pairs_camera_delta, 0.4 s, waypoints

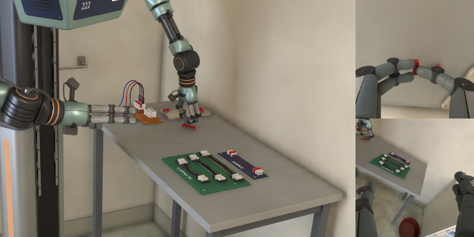R -152 5 1286, 76 13 64, 65 -16 -74, 126, tips 0 -75 146, 12 74 147, -12 74 147. L 37 11 1983, 3 90 44, -59 -34 73, 3, tips 0 12 130, 12 -8 131, -12 -8 131. Base. Camera 736, 6 -94 -34

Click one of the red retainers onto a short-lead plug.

R: position x=+0 y=+0 z=+0 rotation rx=+0.1 ry=+0.0 rz=+0.0 | L: position x=+31 y=+56 z=-156 rotation rx=+0.2 ry=+8.1 rz=-11.0 grip=-2 thumb thumb_x=+0 thumb_y=-10 thumb_z=-6 index index_x=+0 index_y=+8 index_z=-4 middle middle_x=+0 middle_y=+9 middle_z=-5 | base forward=+0 left=+0 turn_left=+0.0
